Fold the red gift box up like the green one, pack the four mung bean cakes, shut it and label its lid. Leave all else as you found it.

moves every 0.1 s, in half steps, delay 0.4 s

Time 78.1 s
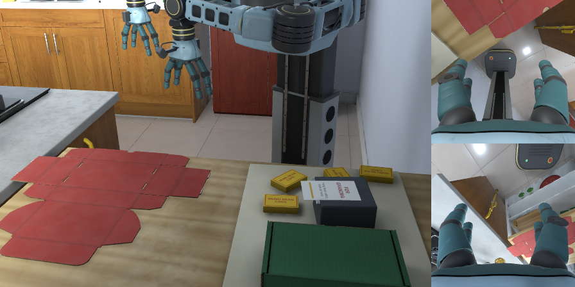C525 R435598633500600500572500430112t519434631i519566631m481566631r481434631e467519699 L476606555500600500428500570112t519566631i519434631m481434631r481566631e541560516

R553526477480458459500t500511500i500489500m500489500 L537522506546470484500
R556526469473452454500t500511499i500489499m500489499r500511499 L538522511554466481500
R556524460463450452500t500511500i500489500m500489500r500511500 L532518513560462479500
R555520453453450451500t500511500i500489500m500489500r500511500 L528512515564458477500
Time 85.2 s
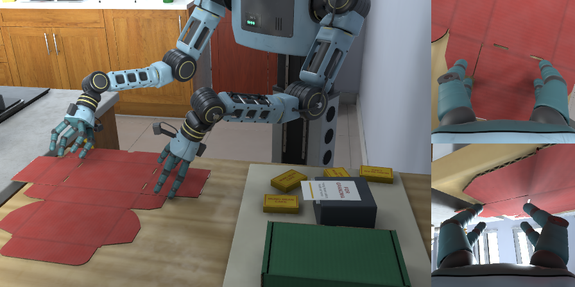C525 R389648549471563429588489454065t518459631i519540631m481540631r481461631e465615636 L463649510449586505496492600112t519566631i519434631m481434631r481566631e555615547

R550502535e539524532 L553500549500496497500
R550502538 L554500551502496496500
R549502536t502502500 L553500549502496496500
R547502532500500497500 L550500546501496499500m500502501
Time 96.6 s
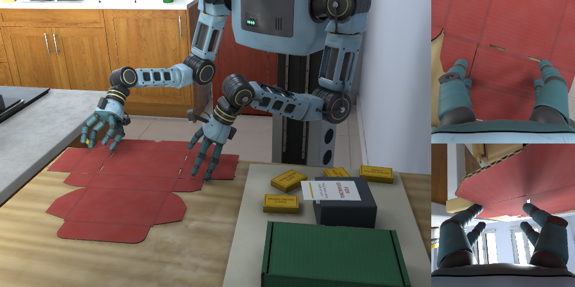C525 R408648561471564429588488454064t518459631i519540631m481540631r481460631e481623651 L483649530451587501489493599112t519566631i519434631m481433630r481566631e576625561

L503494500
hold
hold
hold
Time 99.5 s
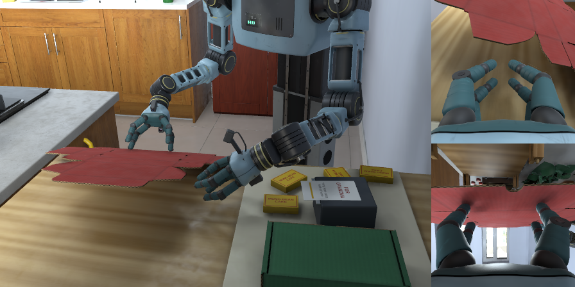C525 R445652566486547413599501485106t518439631i519561631m481560631r481440631e500622674 L488641482414550508513507599015t519515630i519483631m481483630r481517630e579620541

hold
hold
L500498503
hold
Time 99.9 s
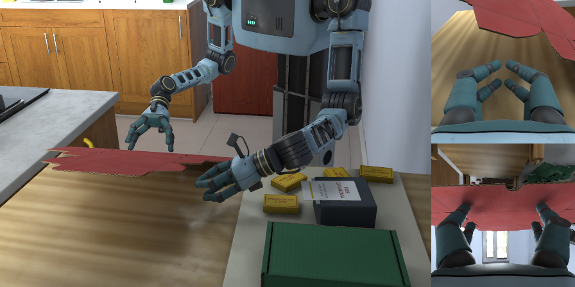C525 R445653566486547413599501485106t518439631i519562631m481560631r481440631e500622674 L488641481411545508514509599008t519513631i519489630m481489630r481511630e578619541

L500498503
hold
hold
L467510506500500506500
Rt501500501 L436522511503500511500
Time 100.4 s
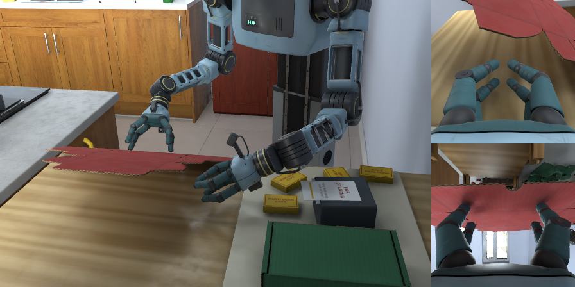C525 R445653566486547413599501485107t518439631i519562631m481560631r481440631e500622674 L488641481411546508514509599012t519514631i519486631m481486631r481515631e578619541

L416528514504500516500
L418530515502500517500
L432524513501498516500
R501498501 L450516512501498513500
R501490501 L473508506
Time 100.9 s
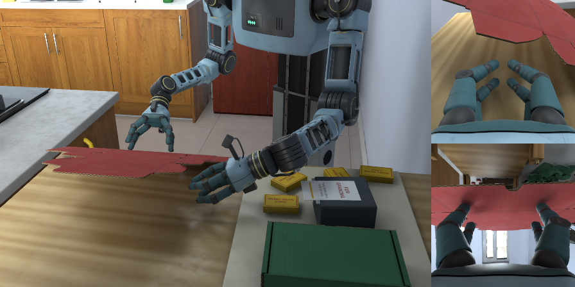C525 R445653566486547413599501485107t518438631i519562631m481560631r481440631e500622674 L483643482410543509514509599012t519514631i519486631m481486631r481515631e575619541

R501480501t501501500
R501466499t500501499
R503458494497500500500
R507468482486500503500e504502493
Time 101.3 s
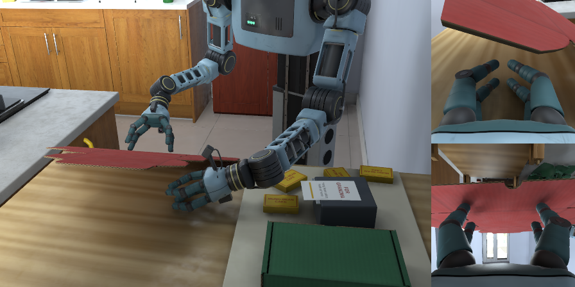C525 R445653566486547413599501485107t519438632i519562631m481560631r481440631e500622674 L470647484406534509513509599012t519514631i519486631m481486631r481515631e565617540

R513484468472498505500e503502492
R515496458463498505500
R511502454466500505500 L501500501
R504506452476502504500
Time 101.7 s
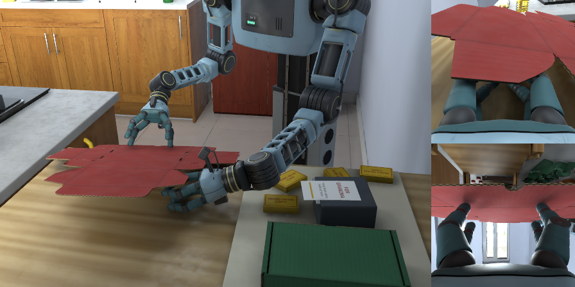C525 R445648566486547413599500485106t519440631i519562631m481560631r481440631e500622674 L469648484406533509513509599012t519514631i519486631m481486631r481515631e564616540

R497508450
R498514460 Lt500500499
R498520474
R499520490
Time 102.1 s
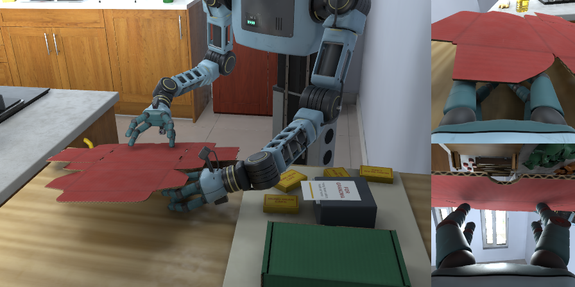C525 R447646560487532406599500486106t519439631i519562631m481560631r481440631e499623672 L469648484406533509512509599012t519514631i519486631m481486631r481515631e564616540

R500516497 Lt500500501
R501516499t500500501i500499500 Lt500500501
hold
Ri500499500 Lr500501500
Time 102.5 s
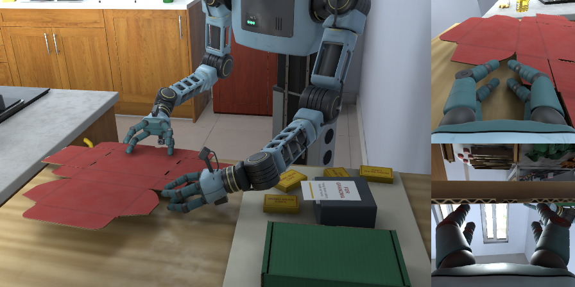C525 R446647551485524404599501485106t519439631i519562631m481560631r481440631e497624667 L469648484406533509512509599012t519514631i519486631m481486631r481515631e564616540

hold
Rt502500500i500498500
Lr500502500
Ri500498501
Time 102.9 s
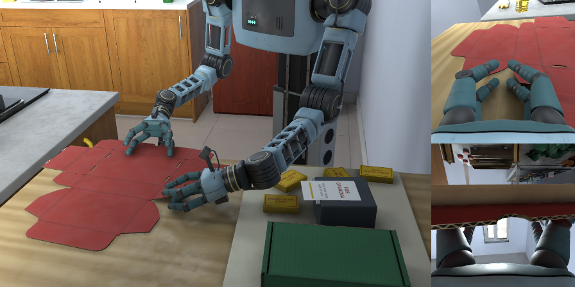C525 R446649551485523404599499485107t517439631i519562631m481560631r481440631e496624666 L469648484406533509513509599012t519514631i519486631m481486631r481514631e564616540

Rt503500500 L497500497
hold
L497502497
Rt503501500
Ri500498501
Rt503501500i500497501
hold
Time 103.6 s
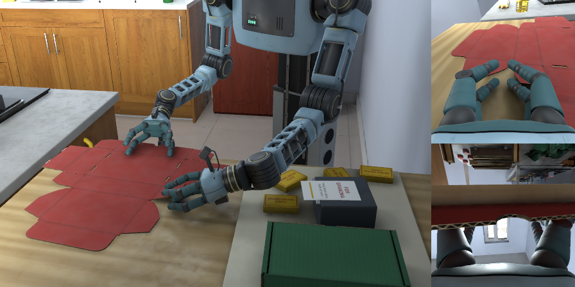C525 R446649551485523404599499485107t518439631i519562631m481560631r481440631e496624666 L469648484406533509513509599012t519514631i519486631m481486631r481515631e564616540

Rt501512500i500487501m500489500r500512500 L513498490t500512500i500488500m500488500r500513500
Ri500487500 L537496478t500524500i500476500m500476500r500528500
R503512500t501513501m500489500r500511500 L552480473t500531500i500466500m500466500r500544497
R501510501t501514500i500484501m500490499r500511499 L544454483500500497500t500537500i500461500m500461500r500548495
R500496503t501514501i500483502m500489500r500510500 L527446510502500487500t500531499i500467499m500467499r500532498
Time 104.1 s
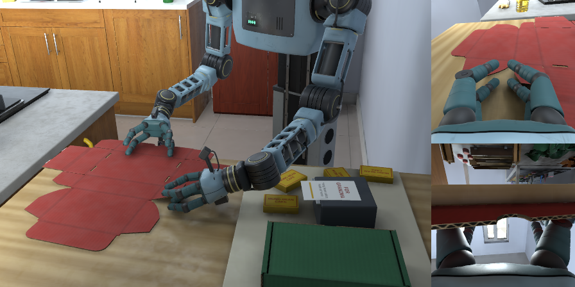C525 R446648551485523404599500485107t518439631i519562631m481560631r481440631e496624666 L469648484406533509513509599013t519515631i519486631m481486631r481515631e564616540

R497474503i500482502m500496500r500504500 L509456547504498469500r500514500
R479460509506504497500t501506500i500484501m500495500r500505500 L500476581505496453500
R447460520516512490500t500504500i500492501m500492500r500508500e503502483 L496488600507496444500
R419470531524520485500t500514498i500481499m500477497r500524497e496506467 L496496609507496441500
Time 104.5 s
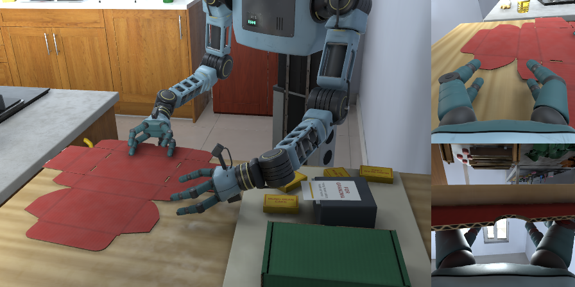C525 R446649550486524404599500485092t518450631i519559629m481547631r481454631e496624666 L477643480406534509512509599086t519552633i519450633m481450633r481559630e568617539

R403480535530524482500t500504500i500493500m500495500r500505500e483506456 L495500607508494439500r500499501e477500514
R393486536533526480500t500498500i500501500m500504500r500495500e464504454 L493502603508494439500
R392486537533526480500e449498452 L494500597508494442500
R392486537533526480500e437494452 L495500579505496453500
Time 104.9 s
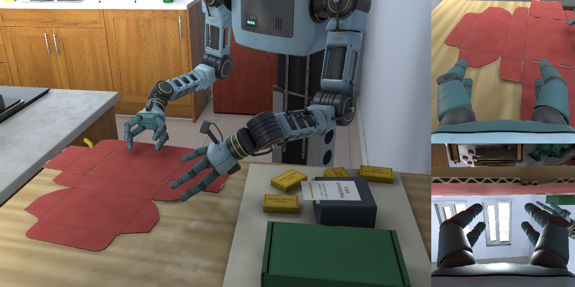C525 R440643552483530406598497481065t518460631i519541631m481539631r481461631e496624666 L477639494420559508512502599112t519566631i519435631m481435631r481567630e574620543

R393484536533526480500t500498500e427488453 L499498545503498472500
R414486529526520484500e434486460 L501500518
R450490517517512492500m500501500
hold
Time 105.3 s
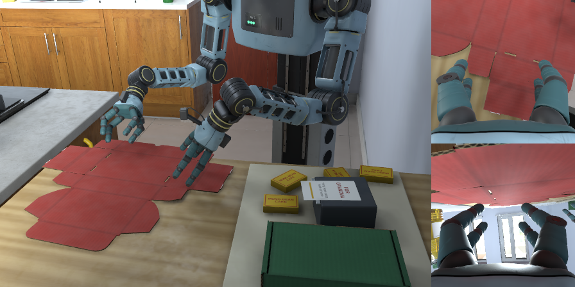C525 R421641559475550417593491466061t518461631i519538631m481538631r481462631e491625658 L476640512445583509507494600112t519566631i519435631m481434631r481566631e569620545

R500496503503502500500
R504498502
hold
hold
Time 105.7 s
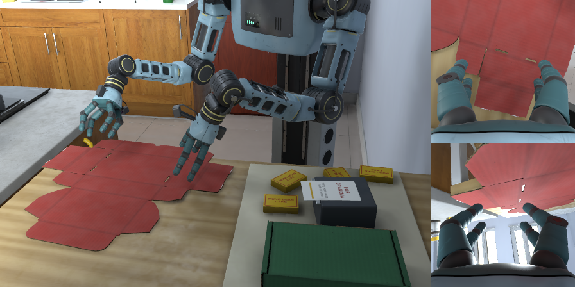C525 R407639563472563428588488455063t518460631i519540631m481539631r481460631e480623652 L476640515452587509505492600112t519566631i519435631m481434631r481566631e566619545

hold
R503500500 L503498503
R503500500
hold
L504500502
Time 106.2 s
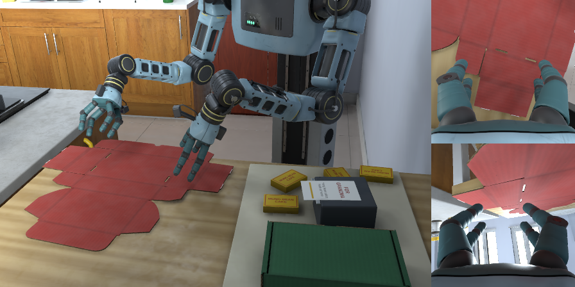C525 R408639563471564429588488454063t518460631i519540631m481540631r481460631e480623651 L476640515452587510506492600112t519566631i519435631m481434631r481566631e566619545

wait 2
R503522500 L503522500
R503544500 L501544501
R503550500 L501550501
R501540501 L501540501
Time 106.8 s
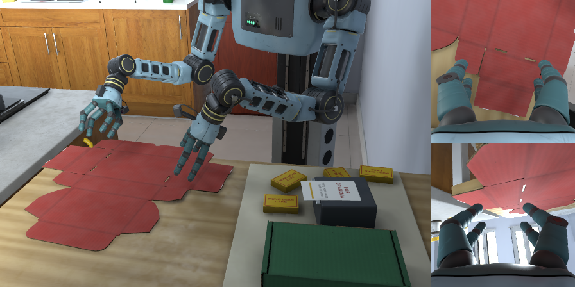C525 R408640563471564429588488454063t518460631i519540631m481540631r481460631e480623651 L477640516452587510506492600112t519566631i519435631m481434631r481566631e566619545

R503522500 L501522501
R504508496 L501510504
R507500493 L501500510
R506498492 L501500516500498500500
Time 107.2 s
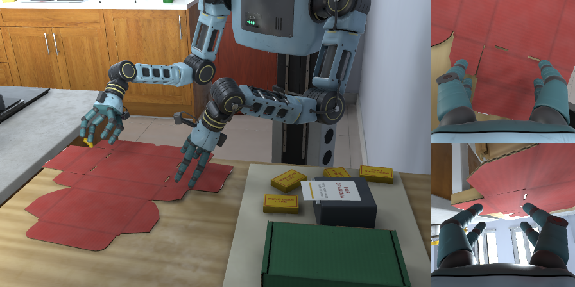C525 R408645563471564429588488454063t518460631i519540631m481540631r481460631e481623652 L477646516452587510506492600112t519566631i519435631m481434631r481566631e567620546

R504498493 L508498526500494500500
L516498534500490500500
R501498499 L522498543500486500500
L526498547500484500500
